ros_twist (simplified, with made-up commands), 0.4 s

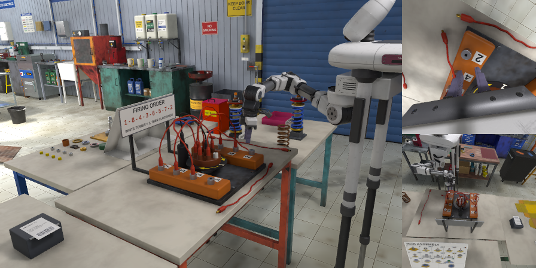R 575 239 152, 15 -4 -99, -72 68 -14, 28. Base. Camera -292 1429 662, 67 -68 -31, -72 -69 -4

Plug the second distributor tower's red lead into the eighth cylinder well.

twist: {linear: {x: 0.030, y: -0.171, z: -0.034}, angular: {x: -0.31, y: 0.38, z: 0.49}}
gripper: {position: 0.028}
cmd_vel: {linear: {x: 0.000, y: 0.000}, angular: {z: 0.000}}
